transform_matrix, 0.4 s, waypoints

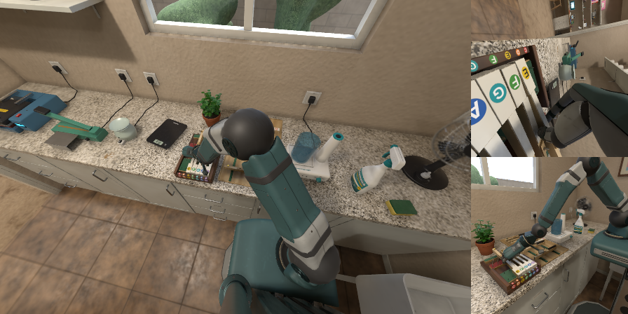R 456 483 76, 62 4 -79, 0 100 6, 2, tips 14 34 123, 16 58 125, 7 45 63. Base. Head 10 56. Camera 10 185 757, 55 10 -83, 17 -98 0
matrix: -0.788 0.004 0.615 0.456 0.037 0.998 0.041 0.483 -0.614 0.055 -0.787 0.076; gripper: 0.002; thumb: 0.014 0.034 0.123; index: 0.016 0.058 0.125; middle: 0.007 0.045 0.063
base: 0.000 0.000 0.000
head: 0.175 0.977

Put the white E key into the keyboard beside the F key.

gripper: 0.006; thumb: 0.015 0.031 0.124; index: 0.016 0.059 0.125; middle: 0.007 0.045 0.064
